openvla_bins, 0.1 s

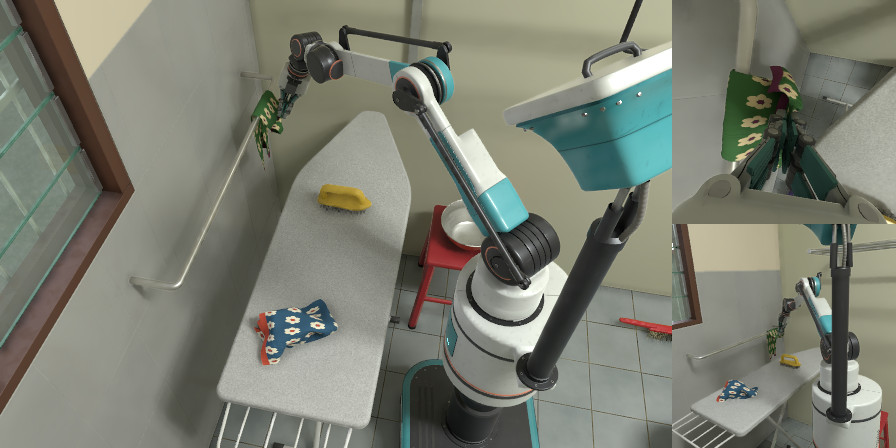R -160 -359 1824, -31 55 78, 92 37 11, 3. Camera 2213, -3 -64 -77

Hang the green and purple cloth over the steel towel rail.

128 132 132 128 128 128 9
